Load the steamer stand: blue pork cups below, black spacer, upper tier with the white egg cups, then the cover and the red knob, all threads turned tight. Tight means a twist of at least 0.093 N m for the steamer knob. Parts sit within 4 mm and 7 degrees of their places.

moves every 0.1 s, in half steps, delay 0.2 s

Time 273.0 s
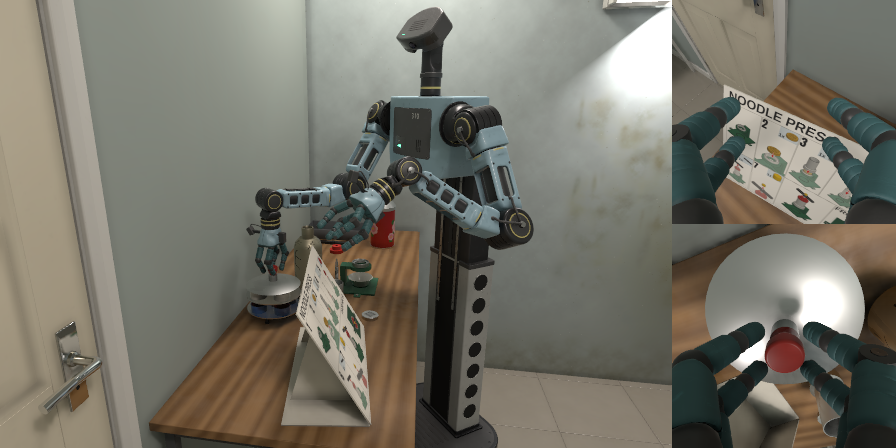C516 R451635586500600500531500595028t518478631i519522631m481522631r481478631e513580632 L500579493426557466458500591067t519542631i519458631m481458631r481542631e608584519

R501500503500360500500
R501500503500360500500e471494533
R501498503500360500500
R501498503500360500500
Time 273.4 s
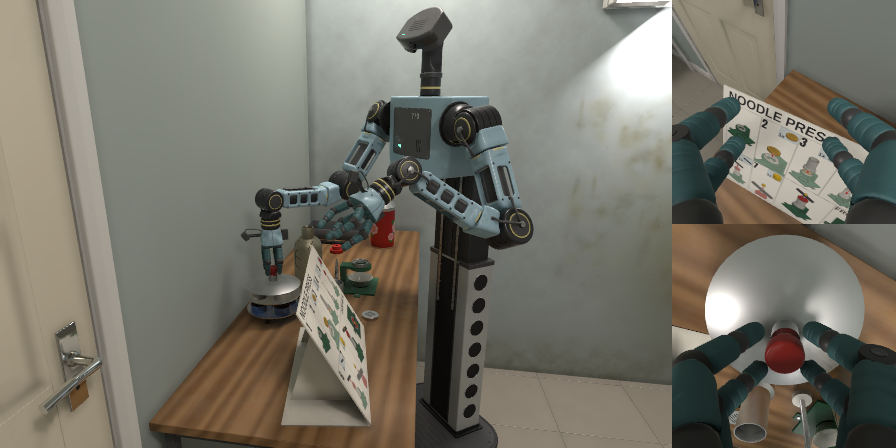C516 R451635586500600500455499589028t518478631i519522631m481522631r481478631e509579636 L500579493426557466458500591067t519542631i519458631m481458631r481542631e608584519

R501498503498360499500
R501498503498362499500
R501498503498362499500
R503500503500362500500
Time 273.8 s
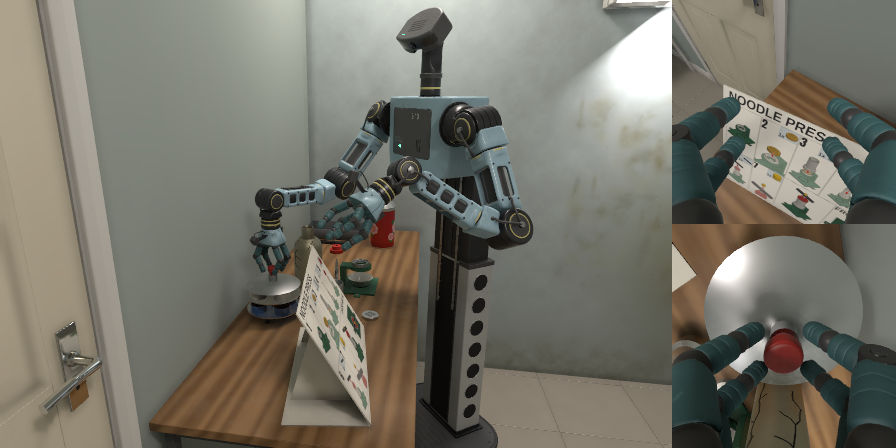C516 R451635586499600500405499532028t518478631i519522631m481522631r481478631e505578641 L500579493426557466458500591067t519542631i519458631m481458631r481542631e608585519

R501500503500360500500
R501500503500360500500
R501498503500360500500
R501498503500360500500
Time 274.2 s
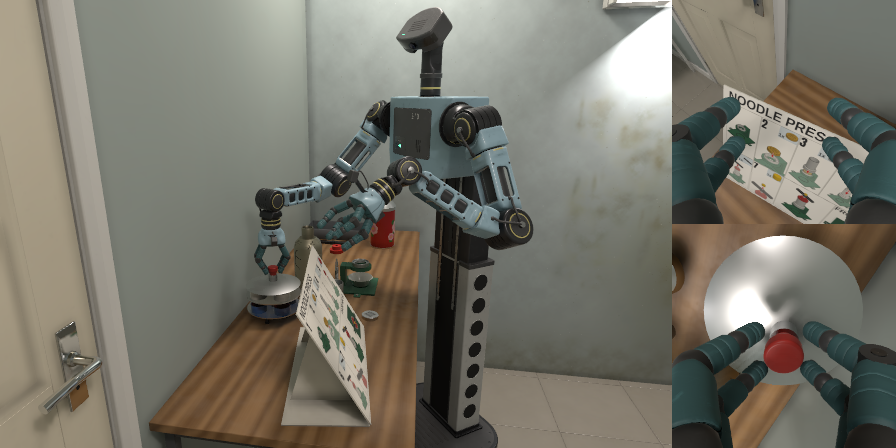C516 R451635586499600500406499466028t518478631i519522631m481522631r481478631e502577644 L500579493426557466458500591067t519542631i519458631m481458631r481542631e608585519

R502498501501360498500
R502498501500360500500
R501498503502360501500
R501498503500360500500
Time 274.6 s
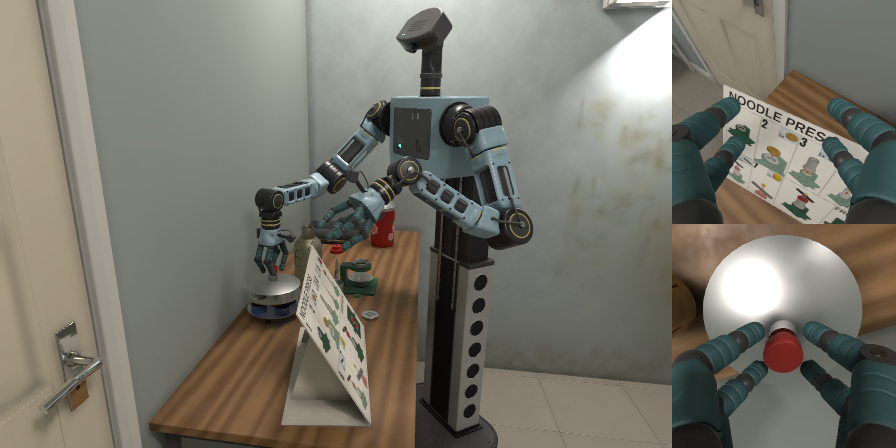C516 R451635586500600500466500406028t518478631i519522631m481522631r481478631e497573647 L500579493426557466458500591067t519542631i519458631m481458631r481542631e608585519

R501498503500360500500
R501498503500360500500
R502500501500360500500
R502500501502360501500
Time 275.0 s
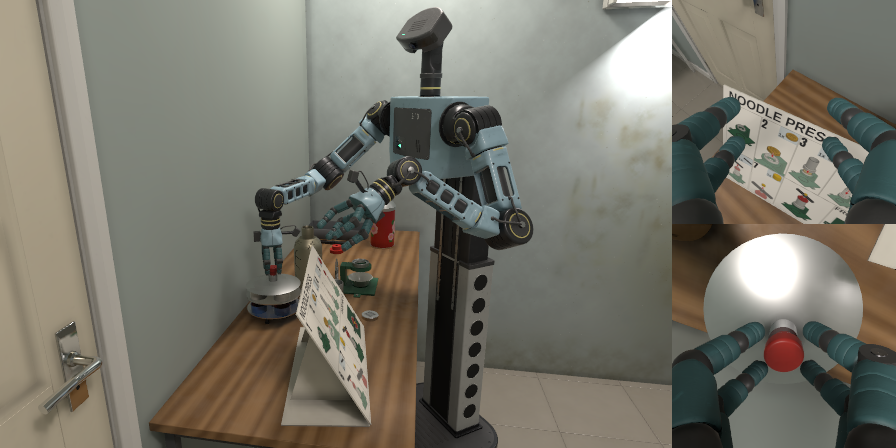C516 R451635586500600500533500406028t518478631i519522631m481522631r481478631e495571648 L500579493426557466458500591067t519542631i519458631m481458631r481542631e608585519

R502500501502360501500
R501498503502360501500
R501498503500362500500t500504500i500495500m500495500r500505500
R501498503500362500500
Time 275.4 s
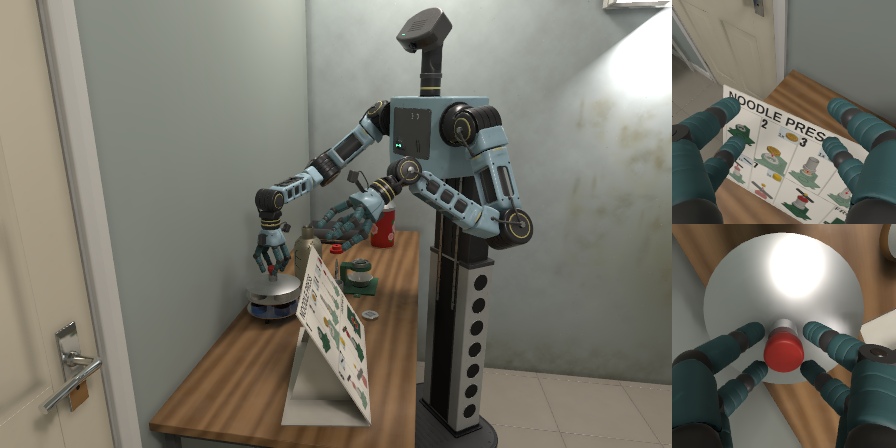C516 R451636586499600500594501465028t518478631i519522631m481522631r481478631e492567650 L500579493426557466458500591067t519542631i519458631m481458631r481542631e608585519

R504498502500386500500t500504500m500495500
Rt500504500i500495500m500495500r500505500
R501498503500470500500t500504500i500496500m500495500r500505500
R501498503500496500500t500504500i500496500m500495500
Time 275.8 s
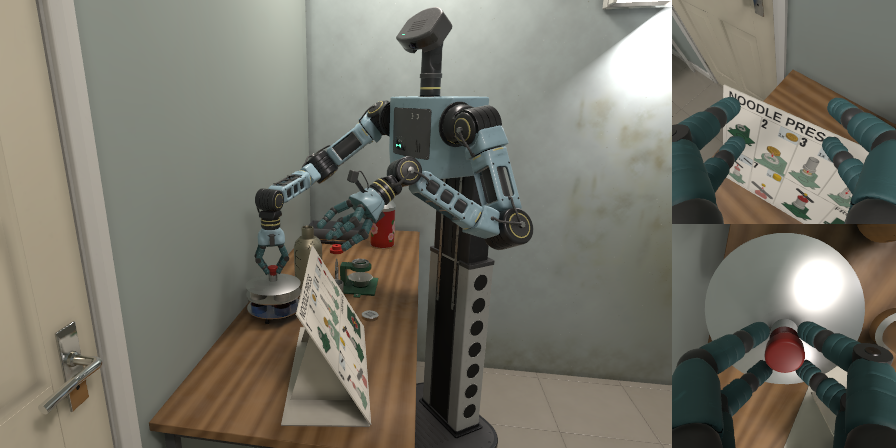C516 R451635586499600500596501530019t518482631i519517631m481517631r481483631e490565651 L500579493426557466458500591067t519542631i519458631m481458631r481542631e608585519

R501500503500528500500t500504500i500495500m500495500r500505500e499496497
R501500503500572500500t500504500m500499500r500505500
R501500503500612500500t500502500i500500501m500501500r500500501
R502500501498634499500t500502499i500496498m500494498r500504498
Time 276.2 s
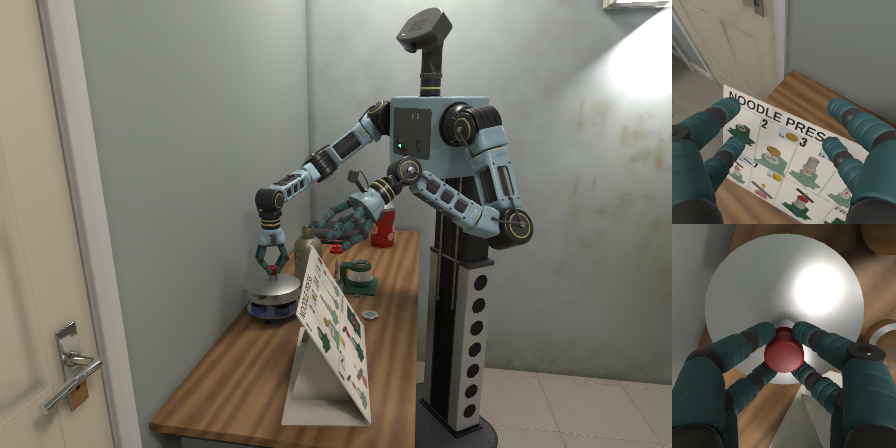C516 R451635586499600500598501520010t518487631i519513631m481513632r481488631e490565651 L500579493426557466458500591067t519542631i519458631m481458631r481542631e608584519

R502500501498642499500t500505498i500491496m500488495r500508496
R502500501498644499500t500507496i500487494m500484493r500512494
R502498501500646500500t500507497m500487494
R501498503500646500500i500490495m500489495
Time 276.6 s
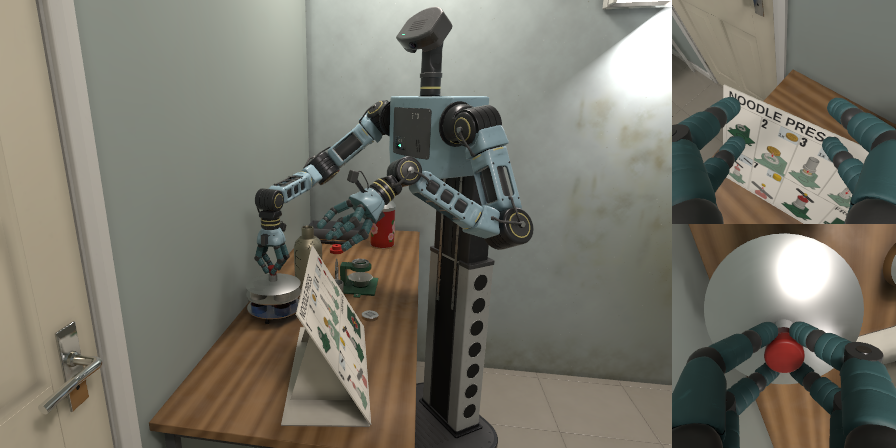C516 R451635586500600500585500447007t519488630i519511630m481510630r481489630e492568650 L500579493426557466458500591067t519542631i519458631m481458631r481542631e608584519

R501498503500646500500m500490496
R501498503500644500500i500490496
R501498503500644500500r500510496
R502498501500644500500
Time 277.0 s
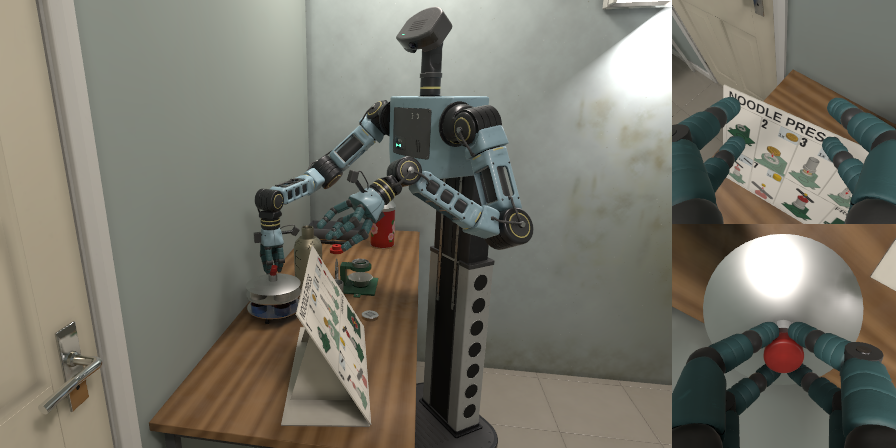C516 R451636586500600500521500402006t519489630i519511630m481510630r481490630e495571648 L500579493426557466458500591067t519542631i519458631m481458631r481542631e608584519

R502498501500646500500
R502498501499646502500
R502498501499644502500
R502498501499644502500
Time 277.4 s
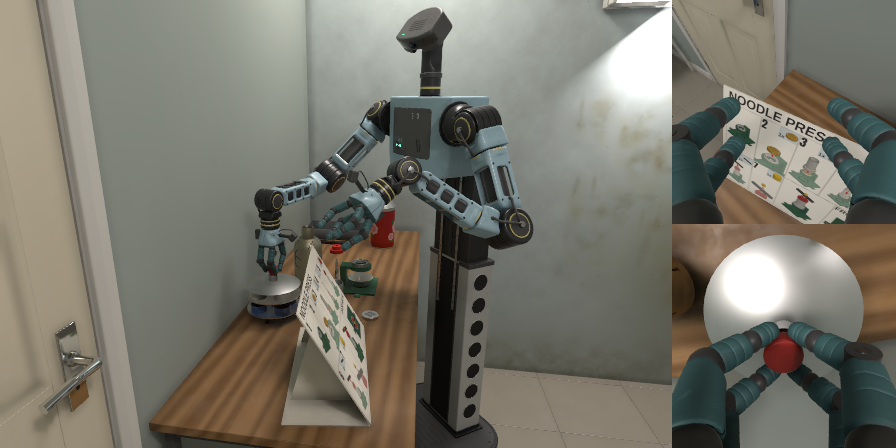C516 R451636586500600500444500417006t519489630i519511630m481509630r481490630e498574646 L500579493426557466458500591067t519542631i519458631m481458631r481542631e608584519

R502498501498644499500
R502498501498646499500e520512483
R502498501500646500500
R502498501499644502500
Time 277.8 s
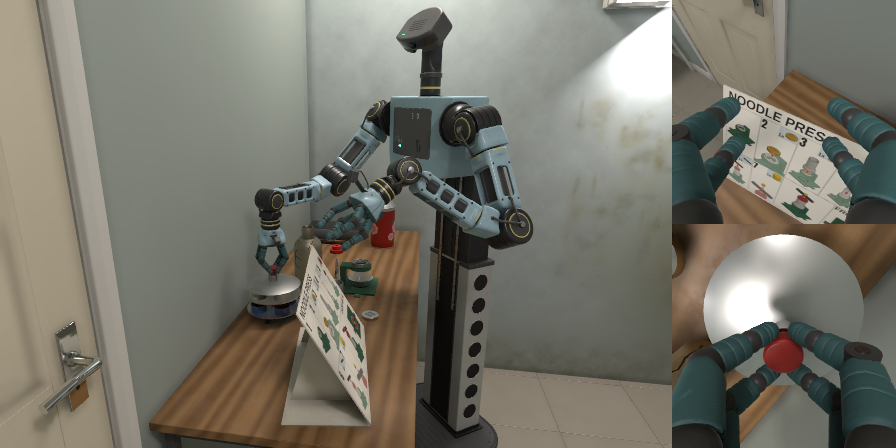C516 R451636586500600500401500483006t519489630i519511630m481509630r481490630e502576643 L500579493426557466458500591067t519542631i519458631m481458631r481542631e608584519

R502498501499644502500
R502498501499644502500
R502498501500646500500
R502498501500646500500
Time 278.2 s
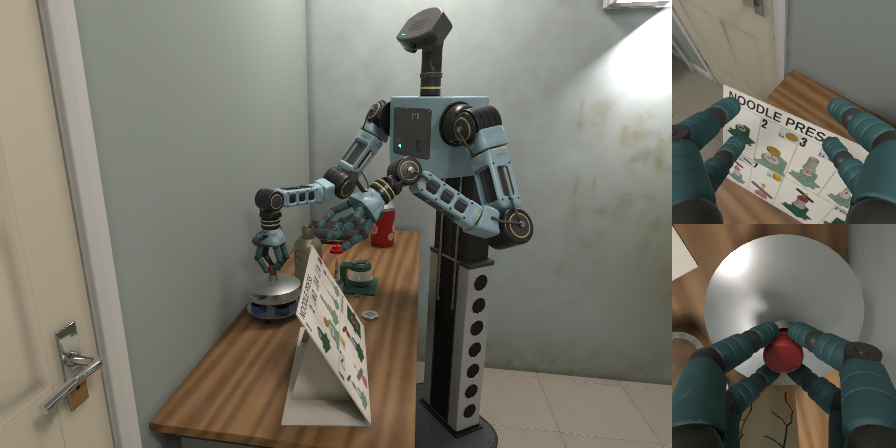C516 R451636586500600500420500559006t519489630i519511630m481509630r481490630e506579640 L500579493426557466458500591067t519542631i519458631m481458631r481542631e608584519

R500498500500644500500
R500498500499644502500
R500498500499644502500e521502472
R500498500500646500500i500490496m500489495r500510496
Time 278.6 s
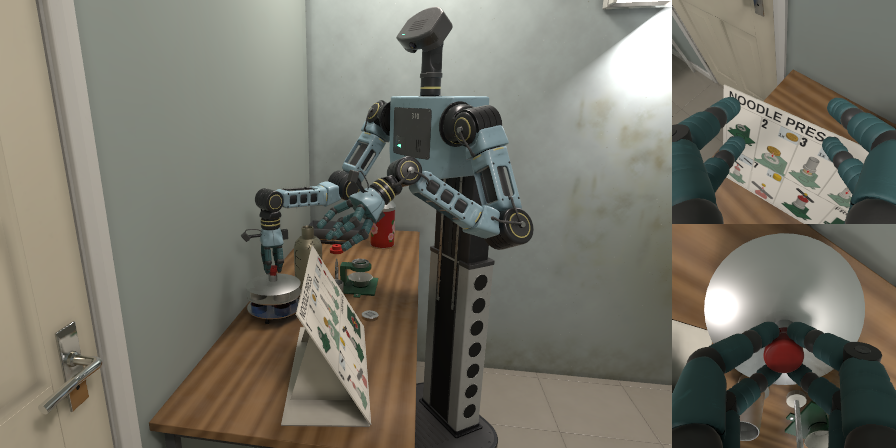C516 R451636586500600500487500599004t519489630i519510630m481510630r481491630e511580634 L500579493426557466458500591067t519542631i519458631m481458631r481542631e608584519

R501498503500622500500
R501498503500580500500
hold
hold
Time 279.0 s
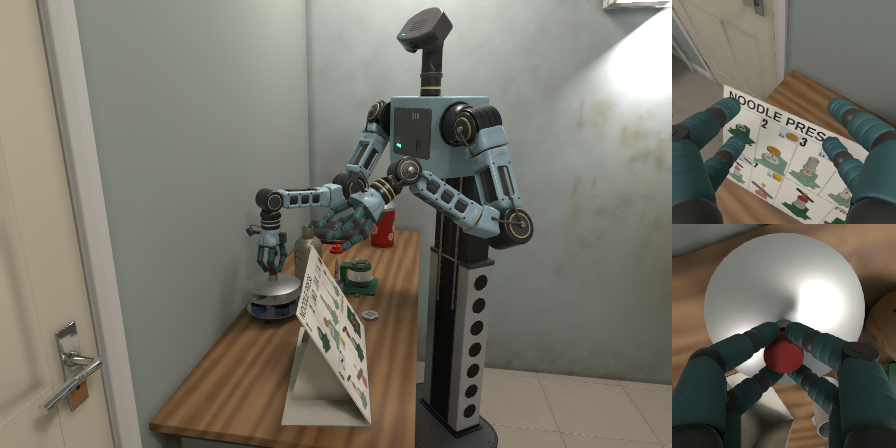C516 R451636586500600500553500585002t519489630i519508630m481510630r481493630e514580630 L500579493426557466458500591067t519542631i519458631m481458631r481542631e608584519

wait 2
Rt500505498i500494497m500491496r500506497
Rt500502499i500498499m500497499r500502499
Rt500499500i500501500m500501500r500499500
Rt500497500i500503500m500503500r500497500
Rt500495500i500505500m500505500r500495500
Rt500488501i500515501m500512500r500484501
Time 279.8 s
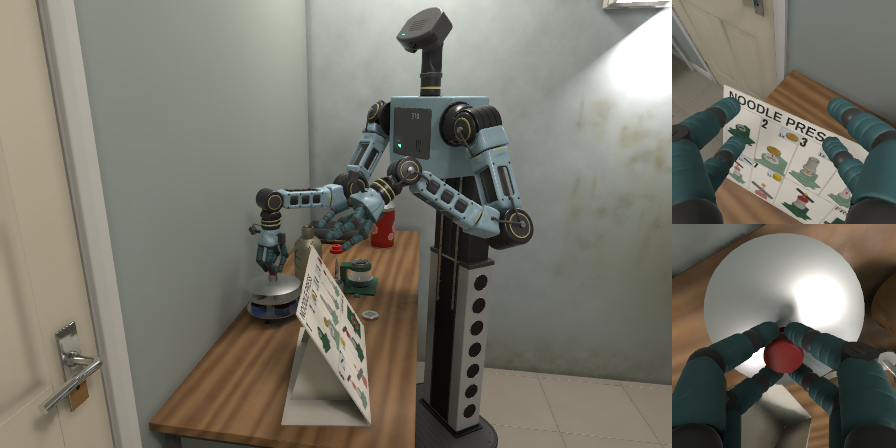C516 R451636586500600500557500582004t519488630i519509630m481511631r481492630e514580630 L500579493426557466458500591067t519542631i519458631m481458631r481542631e608584519

Rt499487501i500518501m500514500r500481501
Rt499494501i500519502m500510501r500479502
Ri500507501m500503501r500492501
Ri500500501r500500501
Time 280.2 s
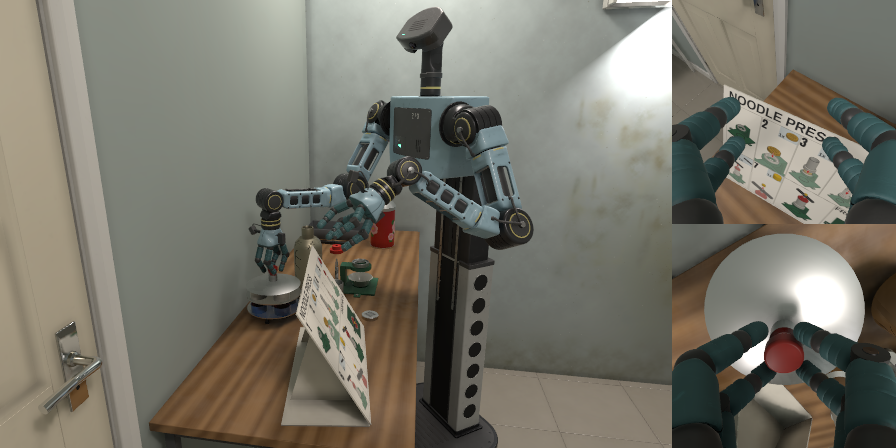C516 R451636586500600500558500582029t519476631i519522630m481522631r481479630e514580630 L500579493426557466458500591067t519542631i519458631m481458631r481542631e608584519

Ri500497500r500504500
Ri500497500m500499500
Rr500502500
hold
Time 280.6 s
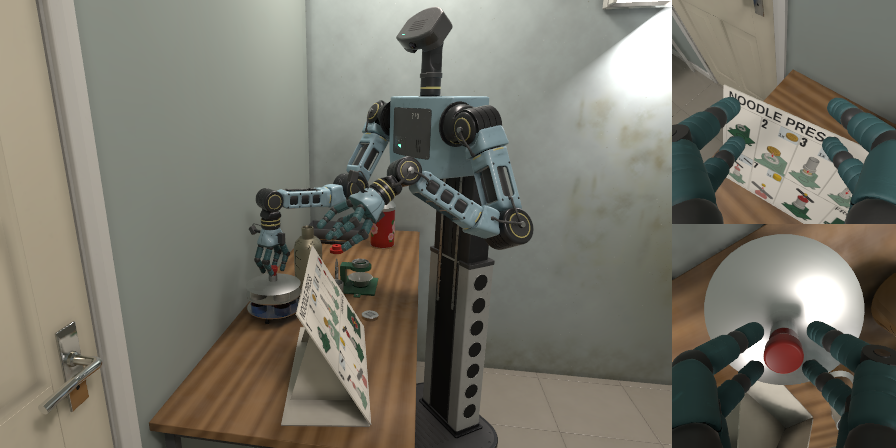C516 R451636586500600500558500581031t518477631i519524631m481523631r481476631e514580630 L500579493426557466458500591067t519542631i519458631m481458631r481542631e608584519

hold
R504478502502498501500
R508458501503494503500t500495500i500505500m500505500r500495500
R522448500505486509500
R535452499507478514500i500504500
R550462499511470520500
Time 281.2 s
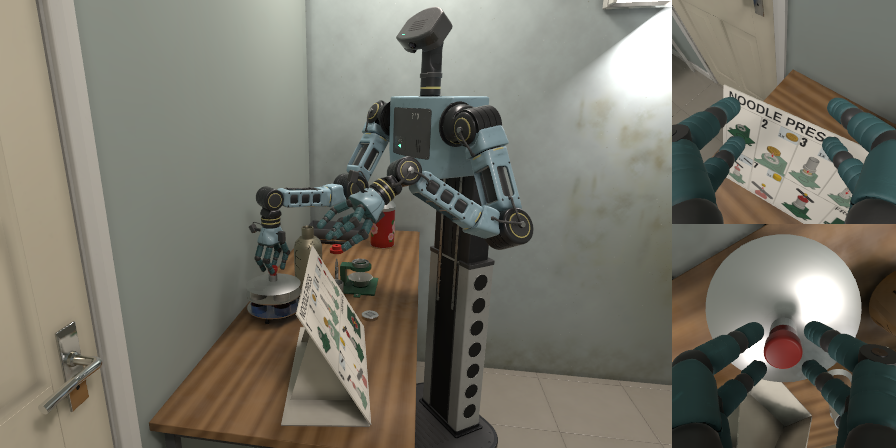C516 R452632586499600501557500582034t518475631i519525631m481525632r481475631e515581630 L500579493426557466458500591067t519542631i519458631m481458631r481542631e608584519

R562468498512464522500
R568472498513460525500
R571474497511458526500e547530543
R572474498511458526500
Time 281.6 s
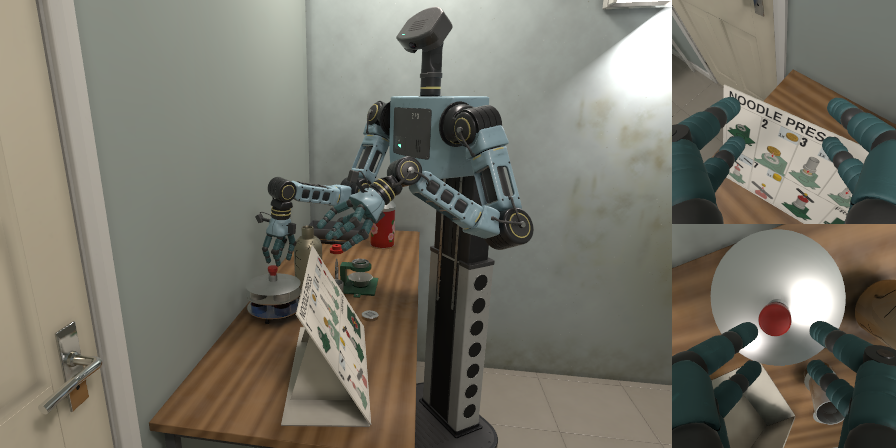C516 R459626585487599505542501591039t518472631i519528631m481528632r481472631e523585634 L500579493426557466458500591067t519542631i519458631m481458631r481542631e608584519

R574474499508456527500e552526546
R574472499506458526500e563522542
R574470500504458528500
R574468500501458529500
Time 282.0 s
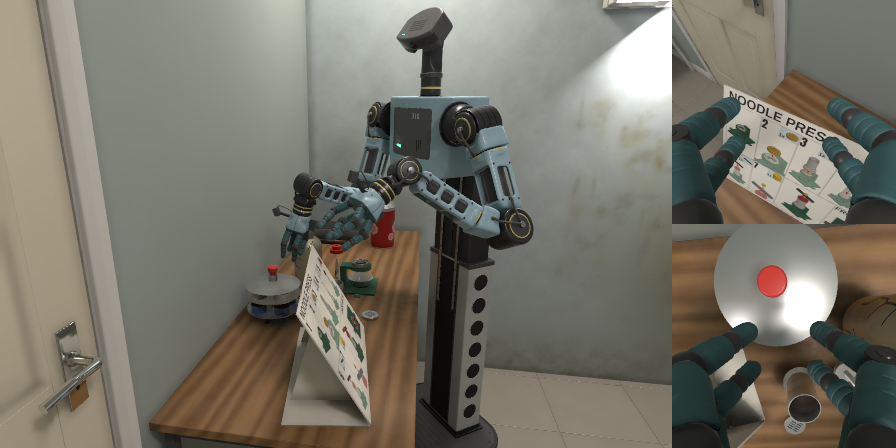C516 R470621585471595506519500598039t518472631i519528631m481528632r481472631e532590641 L500579493426557466458500591067t519542631i519458631m481458631r481542631e608584519

R574466500501458529500
R571468502499458528500
R566468502499460528500
R558472502497466523500
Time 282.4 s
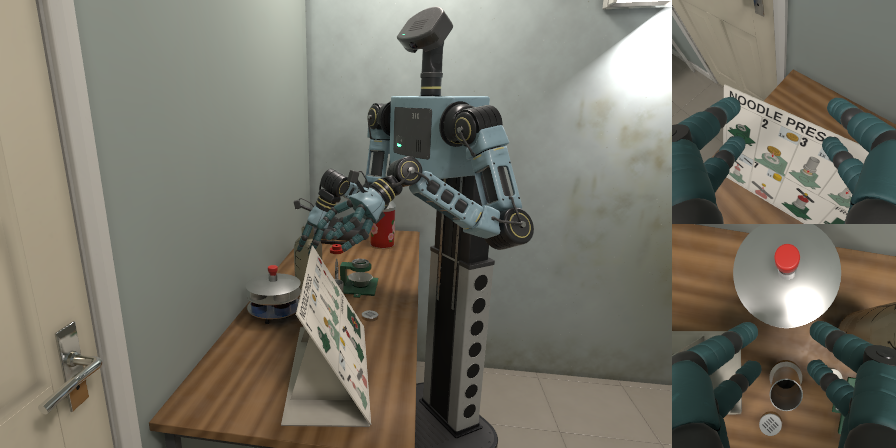C516 R482616584455589498496500600039t518472631i519528631m481528632r481472631e540592651 L500579493426557466458500591067t519542631i519458631m481458631r481542631e608584519

R548476500497472518500
R530484500
hold
R506498502499496502500
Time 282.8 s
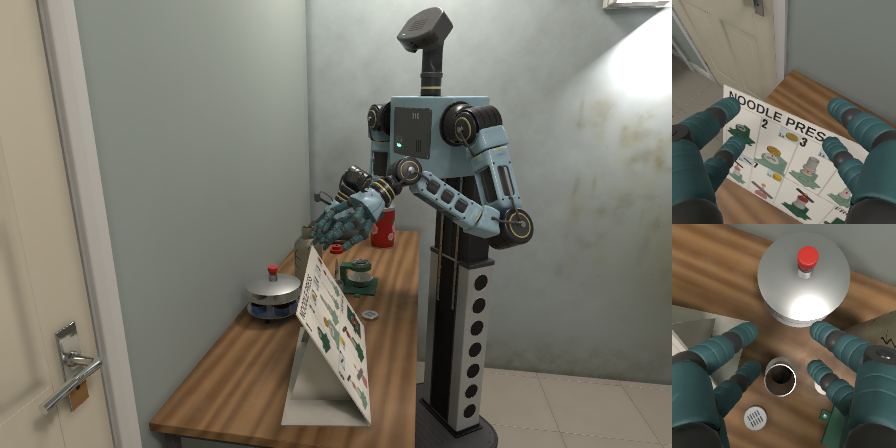C516 R490611584445583487477500597039t518472631i519528631m481528632r481472631e542592659 L500579493426557466458500591067t519542631i519458631m481458631r481542631e608584519

hold
hold
hold
hold
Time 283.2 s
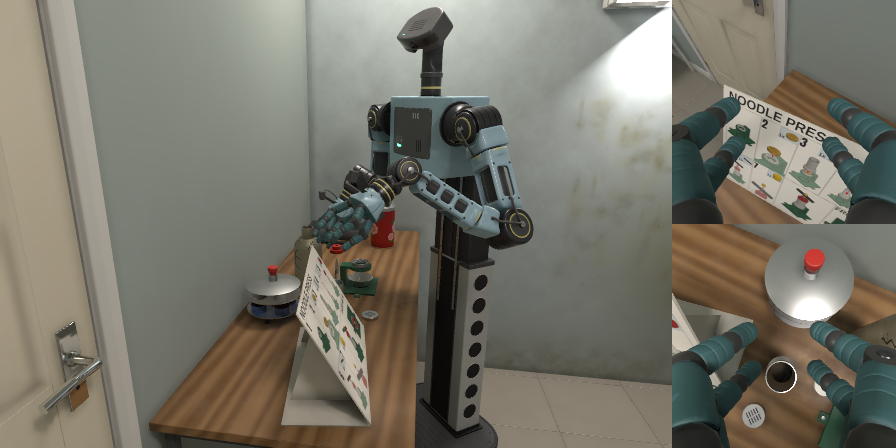C516 R491611583444582485475500597039t518472631i519528631m481528632r481472631e543592660 L500579493426557466458500591067t519542631i519458631m481458631r481542631e608584519

hold
hold
hold
hold
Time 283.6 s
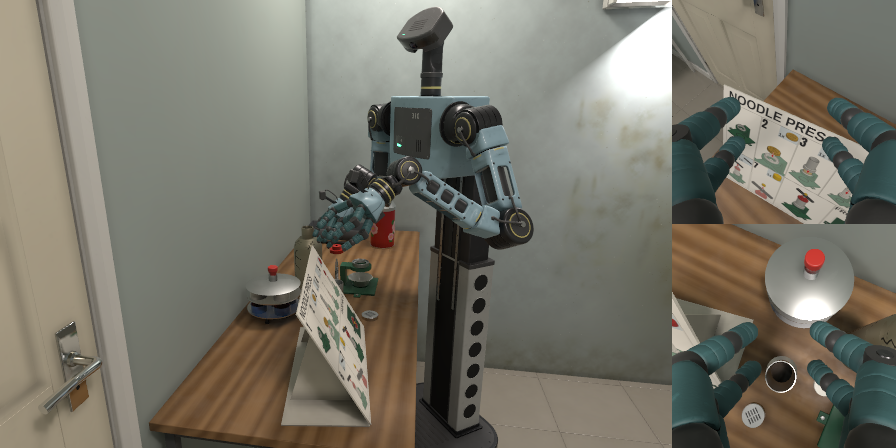C516 R492611584444582485474500597039t518472631i519528631m481528632r481472631e543592660 L500579493426557466458500591067t519542631i519458631m481458631r481542631e608584519

hold
hold
hold
hold
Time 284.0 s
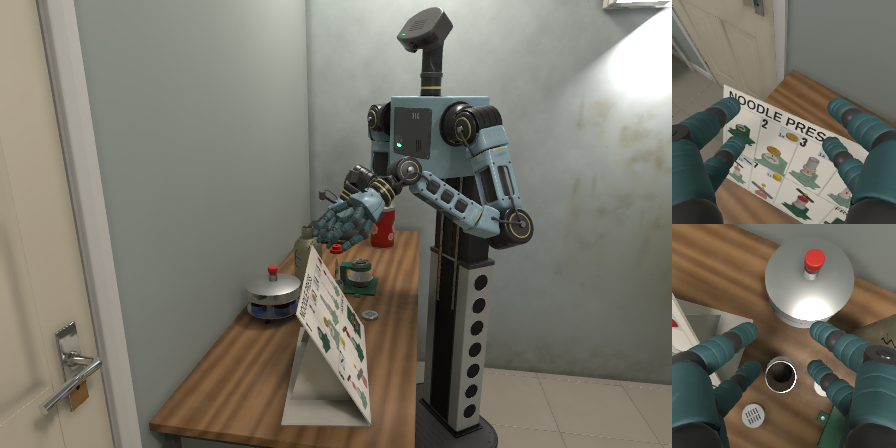C516 R491611584444582485474500597039t518472631i519528631m481528632r481472631e543592660 L500579493426557466458500591067t519542631i519458631m481458631r481542631e608584519

done
